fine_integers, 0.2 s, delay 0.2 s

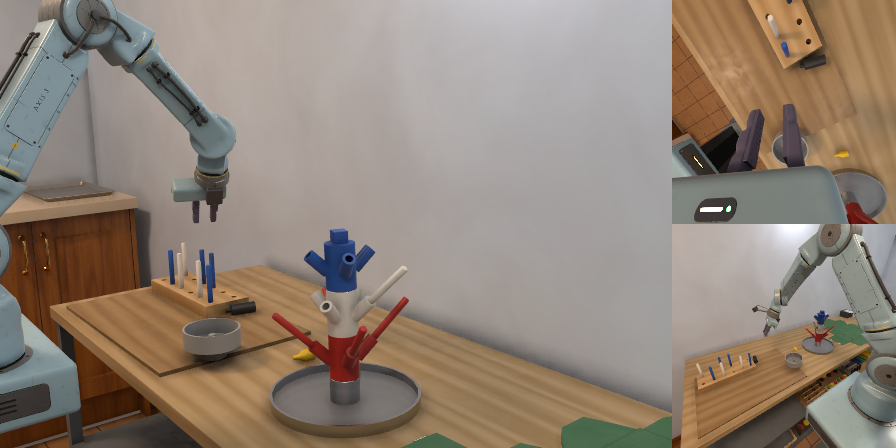R 558 180 255, 13 45 -88, 95 -30 -1, 23. Base. Camera -105 -1153 521, 58 79 -20, 80 -60 -3
55781,18000,25486,-22567,-16461,-5534,2343,0,0,0

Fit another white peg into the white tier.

59286,27084,19517,-20649,-18954,-4743,2343,-1,-3,0
